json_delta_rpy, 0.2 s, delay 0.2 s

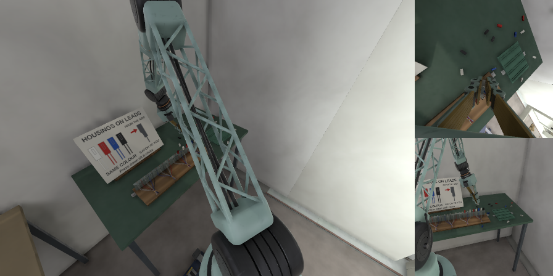R 718 -427 132, -19 -34 -92, -64 -67 38, 10. Camera 35 145 820, 49 -58 -64, -76 -64 0

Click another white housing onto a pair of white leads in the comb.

{"arm": {"position": {"x": -8.0, "y": 36.7, "z": 2.4}, "rotation": {"roll": 7.8, "pitch": 6.1, "yaw": 7.9}, "grip": 0.00}}
